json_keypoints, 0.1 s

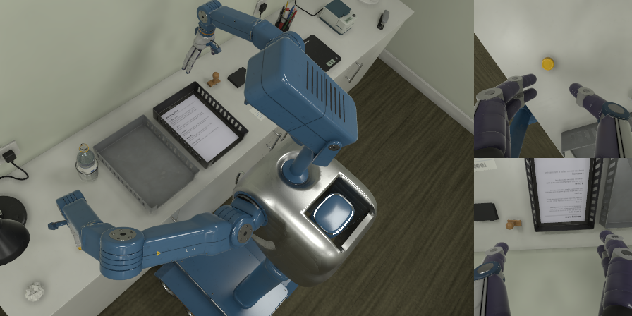R 659 -225 314, 0 0 -100, 0 100 0, 126, tips 0 -75 146, 12 74 147, -12 74 147. L 458 486 115, 0 0 -100, 89 -45 0, 47, tips 0 33 146, 12 -31 147, -12 -31 147. Camera -5 667 1501, 19 -49 -85, -71 -67 23
{"right": {"points": [659.7, -224.7, 433.9, 659.3, -297.7, 313.9, 659.3, -151.6, 313.9], "thumb": [0.0, -74.9, 145.6], "index": [11.5, 73.6, 146.7], "middle": [-11.5, 73.6, 146.7]}, "left": {"points": [458.6, 486.1, 234.7, 487.9, 470.5, 114.7, 428.4, 500.8, 114.7], "thumb": [0.0, 32.6, 145.6], "index": [11.5, -31.3, 146.7], "middle": [-11.5, -31.3, 146.7]}}

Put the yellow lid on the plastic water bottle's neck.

{"right": {"points": [659.6, -224.7, 433.7, 659.4, -297.7, 313.7, 659.4, -151.6, 313.7]}, "left": {"points": [456.8, 489.1, 217.1, 486.2, 473.5, 97.1, 426.5, 503.9, 97.2], "thumb": [0.0, 32.9, 145.6], "index": [11.5, -32.0, 146.5], "middle": [-11.5, -32.0, 146.5]}}
